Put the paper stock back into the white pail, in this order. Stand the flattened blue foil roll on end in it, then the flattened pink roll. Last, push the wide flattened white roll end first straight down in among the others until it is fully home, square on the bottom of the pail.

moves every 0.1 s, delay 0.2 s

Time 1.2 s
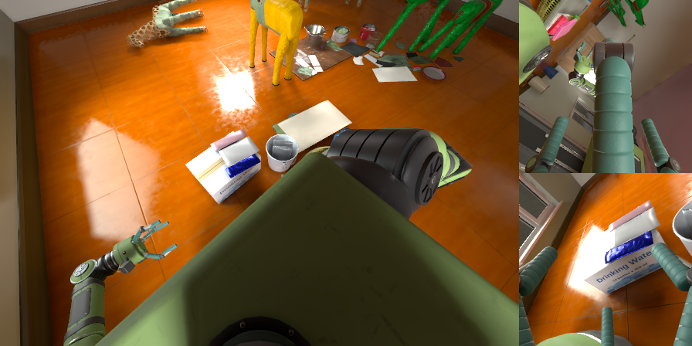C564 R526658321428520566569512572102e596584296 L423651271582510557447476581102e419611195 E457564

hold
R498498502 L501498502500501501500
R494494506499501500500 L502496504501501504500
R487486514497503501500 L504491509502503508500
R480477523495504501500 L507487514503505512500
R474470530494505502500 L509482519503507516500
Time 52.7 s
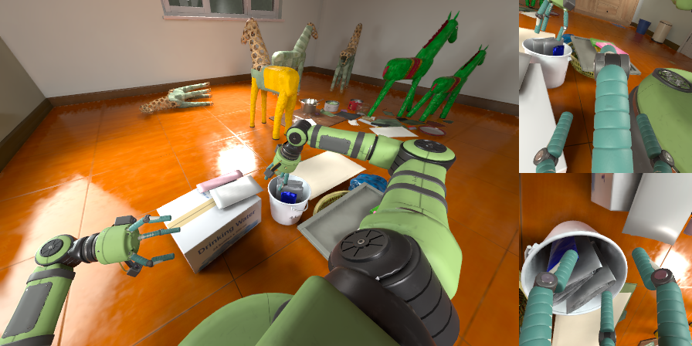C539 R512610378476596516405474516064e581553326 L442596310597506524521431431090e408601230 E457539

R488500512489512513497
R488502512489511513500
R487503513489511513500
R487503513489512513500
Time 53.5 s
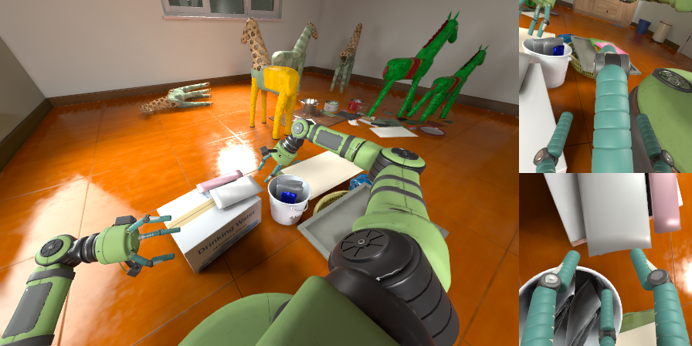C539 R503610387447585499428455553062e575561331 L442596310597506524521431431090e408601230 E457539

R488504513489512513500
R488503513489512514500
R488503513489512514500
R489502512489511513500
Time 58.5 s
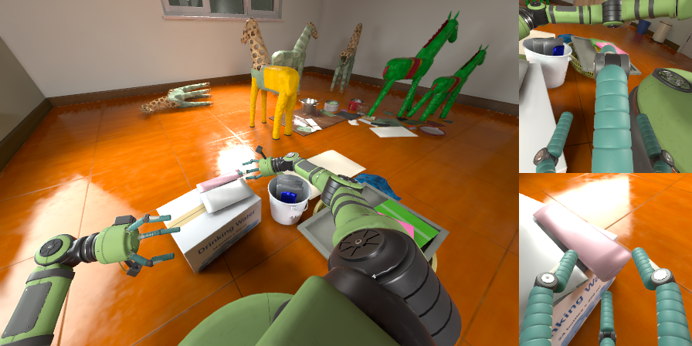C539 R478625408409537517497454589066e552584334 L442596310597506524521431431090e408600230 E457539

hold
R496502500
R491504501
R485506502500501500500
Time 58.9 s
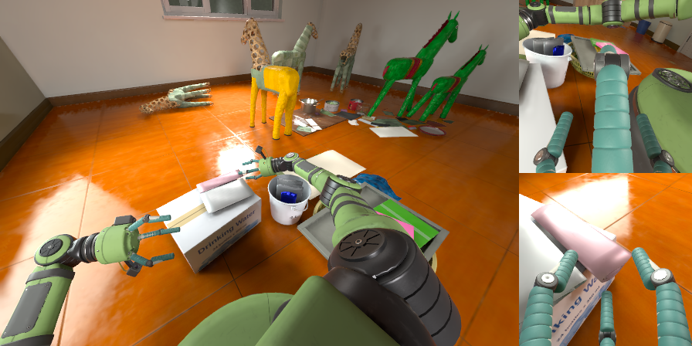C539 R478625408409537517498454589066e551584334 L442596310597506524521431431090e408600230 E457539

R482507503
R480508503
R481508504
R484507504
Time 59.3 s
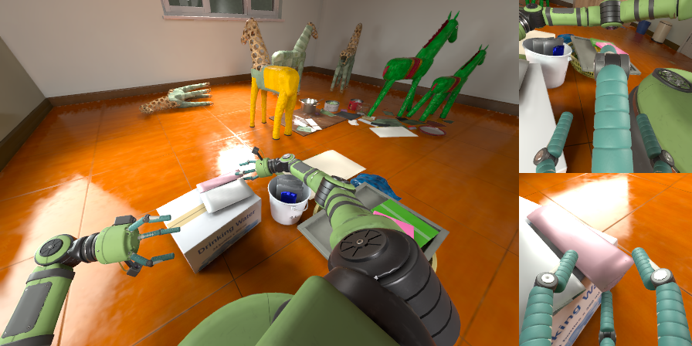C539 R474627408409537518498454589066e547585335 L442596310597506524521431431090e408600230 E457539

R488505503
hold
hold
hold
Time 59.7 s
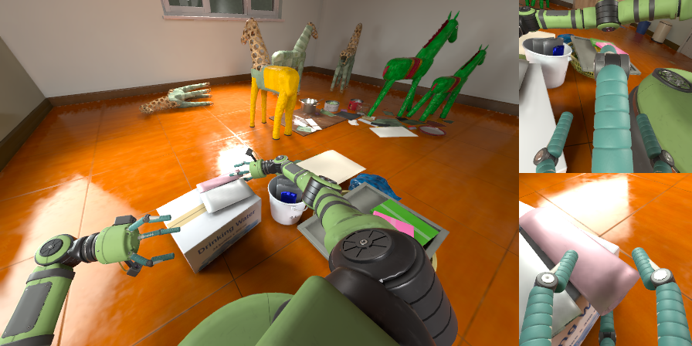C539 R467629410409537518498454589066e539586336 L442596310597506524521431431090e408600230 E457539

R500500500500500500480
hold
R501501500
hold
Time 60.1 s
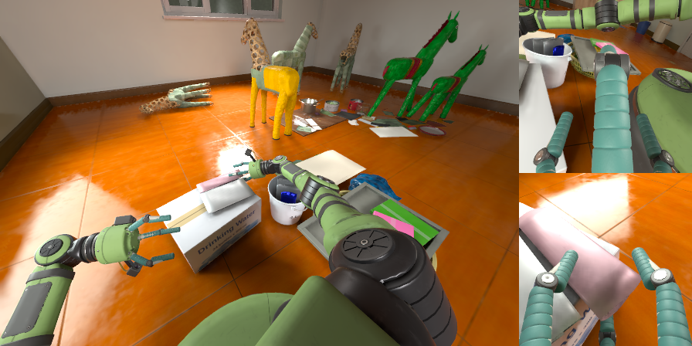C539 R467629410409537518498454589063e538586336 L442596310597506524521431431090e408600230 E457539

R501501500
hold
hold
R500497500500500500495
R499491500500500500490
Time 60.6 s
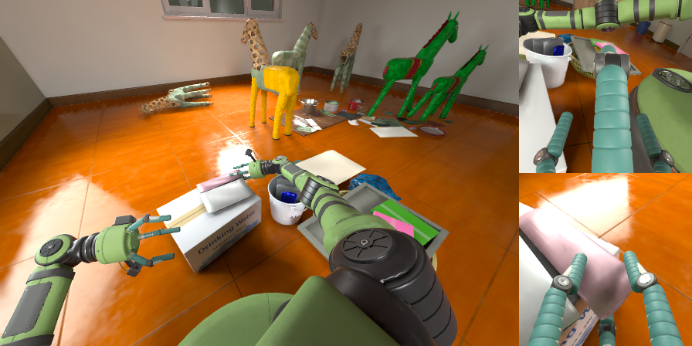C539 R467629410409537518499454589046e538586336 L442596310597506524521431431090e408600230 E457539

R499482500500500499490
R498476500500500499490
R498466501500500500488
R498462500500499500494
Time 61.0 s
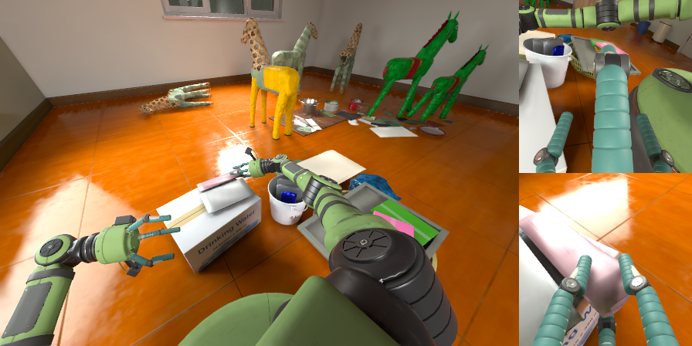C539 R467627410409537518499454589034e540586336 L442596310597506524521431431090e408600230 E457539

R503460500503497499500
R509461498506495497500
R518464498510492495496e519478503
R524466497512490494500e520477501
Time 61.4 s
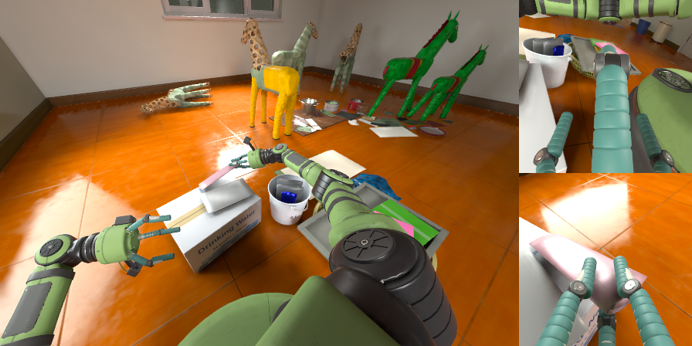C539 R466613410409537517497453588023e547581337 L442596310597506524521431431090e408600230 E457539

R529469496514488494500
R530470495515488494500
R530470495516487494500
R530470495516487493500
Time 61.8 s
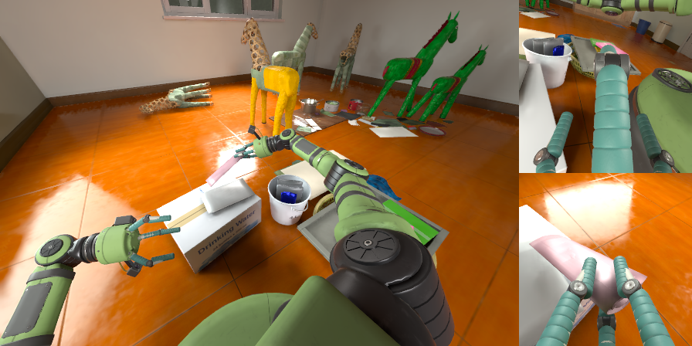C539 R474601409410542513484441579023e554573338 L442596310597506524521431431090e408600230 E457539

R530470495515487493500
R531470496515488493500
R531471496515488493500
R531473496515488493500
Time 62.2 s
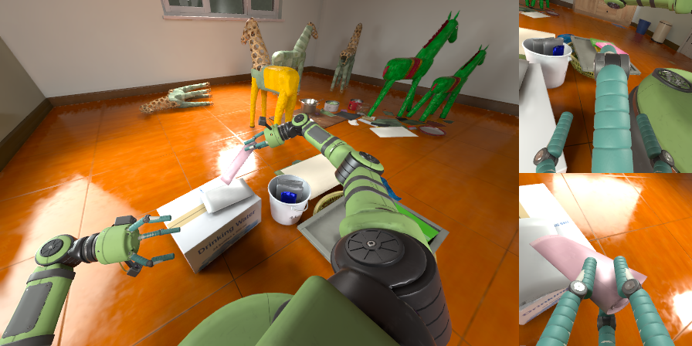C539 R486590407412547507467429562023e560567337 L442596310597506524521431431090e408600230 E457539

R531476496515488493500
R530481496515488493500
R530486496515487493500
R530490495516487493500
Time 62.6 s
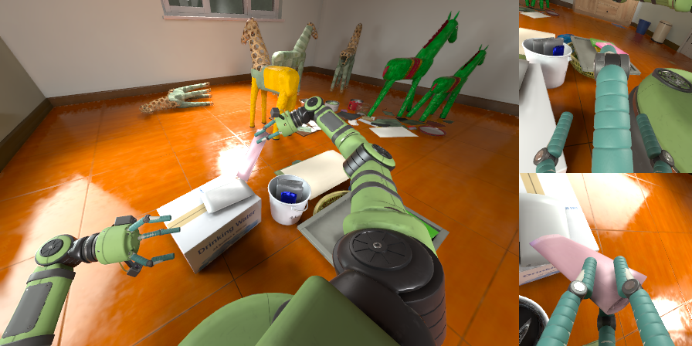C539 R497579406416554504452422541023e563561337 L442596310597506524521431431090e408600230 E457539

R531492496516488493500
R531493496515488493500
R530494496515488493500
R530494496515487493500
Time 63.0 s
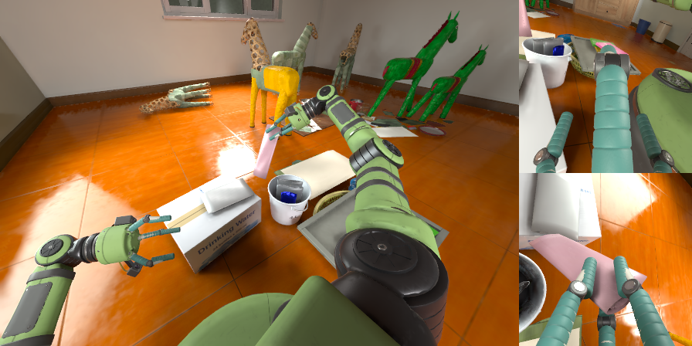C539 R509575404421561502440421516023e566557336 L442596310597506524521431431090e408600230 E457539

R531493496515488493500
R530493496515488493500
R530494496515489494500
R526494497513489494500
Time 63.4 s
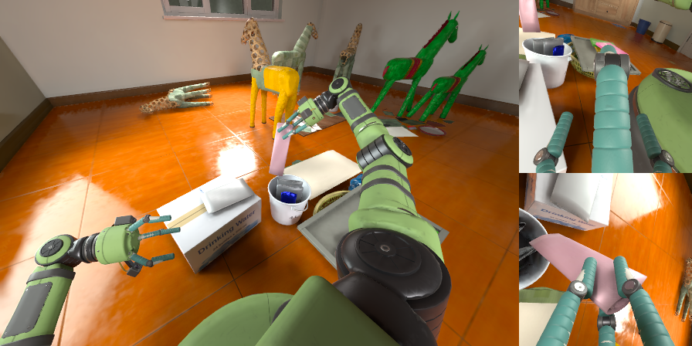C539 R520573403426567502433426491023e569555335 L442596310597506524521431431090e408600230 E457539

R521495498510492495500
R513497498507494497500
R507499499
hold
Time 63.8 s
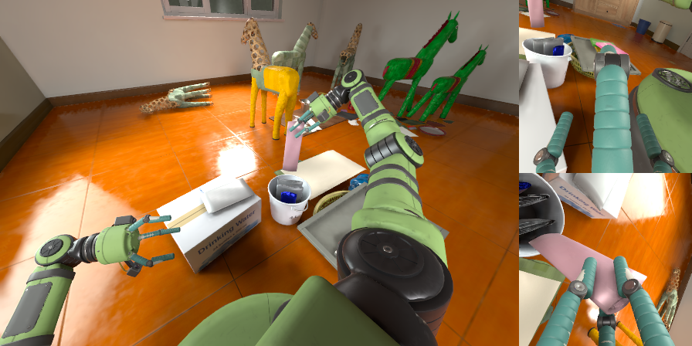C539 R530570402431572505431435469023e572553333 L442596310597506524521431431090e408600230 E457539

hold
hold
R499506500 L500501504498498500500
R498515500501499500500 L500502508496495499496
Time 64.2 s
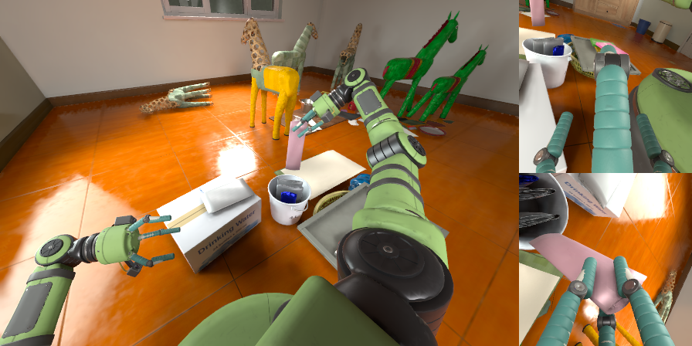C539 R532570401431572505431437466023e572552333 L442596310597506524521431431090e408600230 E457539

R498530500501499501500 L500504516493492498500
R497542500 L499506523490489498495
R499551499 L498508528487486498500
R499554498 L498509530486484497497
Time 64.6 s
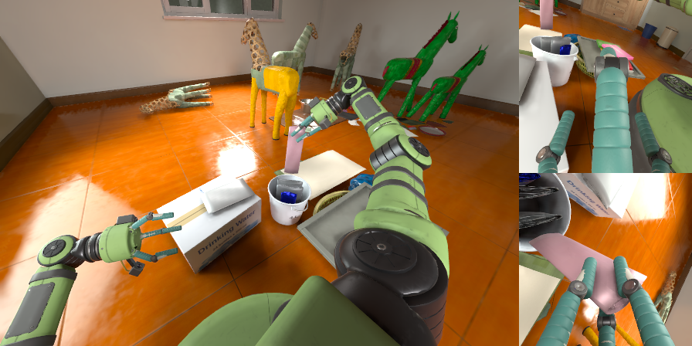C539 R531577401431572505431437464023e574553331 L442597314595506530524427437083e409601230 E457539

R500555498499500500500 L499509531485483497500
R500555498 L499509531485484497497
R500553499 L498509531485484497500
R500551498 L498509531486484497496
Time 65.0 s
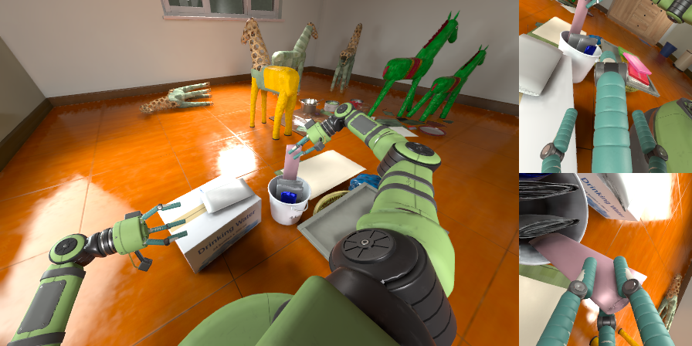C539 R531597401430571505432436465023e578555329 L441601325588510547532416457076e410602231 E457539

R499546499 L498509531486483497500
R500541499e493513504 L498509531486483497497
R500533500e492510504 L498509531485483497500
R500526499 L497510531485484497496
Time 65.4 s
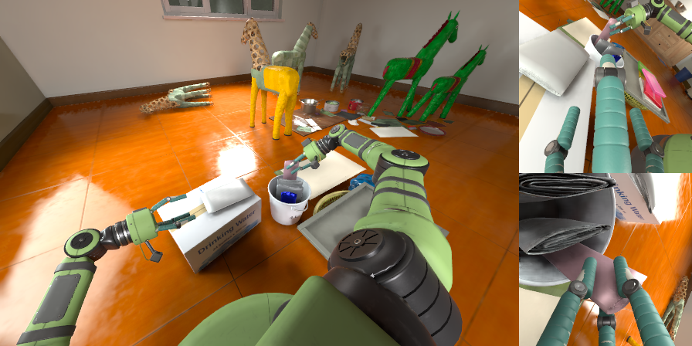C539 R531615400430571504432436465023e577561329 L441604337577516561535408480069e412601233 E457539

R499520498501500500500 L498510530485484498500e499489512
R500518496502500499500 L498510530485484498497
R500514496 L497509530485483497500
R500509497 L497509530486484497497
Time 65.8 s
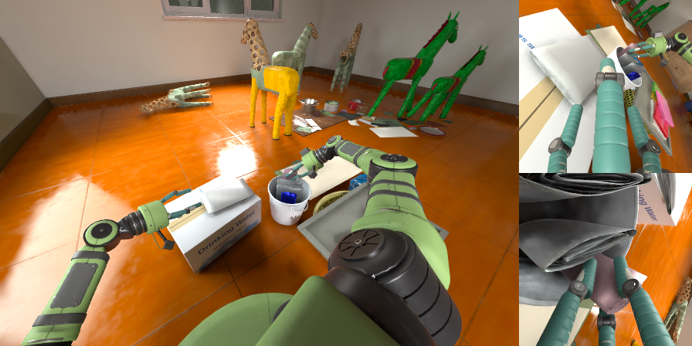C539 R531625400430572505432436464023e574564330 L440608348564527572533406506061e413599237 E457539

R500506499501500500500 L498509529486484497500
R500505499500500500510 L498509526487486498500
R500505499 L498507520490488498500
L499505514493492499500
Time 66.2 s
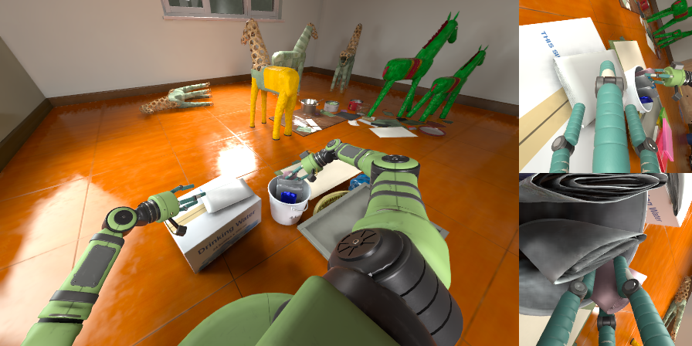C539 R531627399431572507432437463023e576564330 L439611359550538578526408529057e414593244 E457539

L499502507
hold
R500499500500500500492 L499501500499499500500
hold
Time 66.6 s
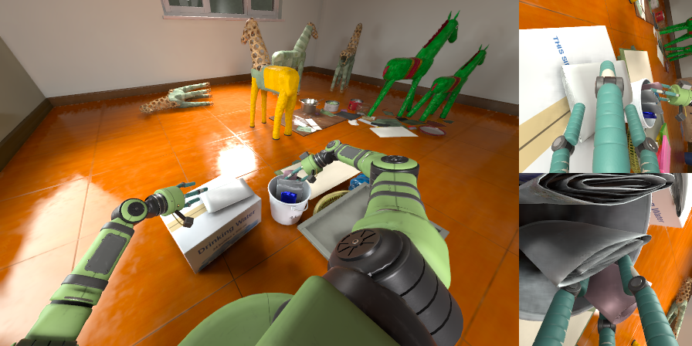C539 R530629399431572506431437463033e575565329 L439612364544544578521410538058e417589249 E457539

R500500500 L500500500500500500500
hold
hold
hold
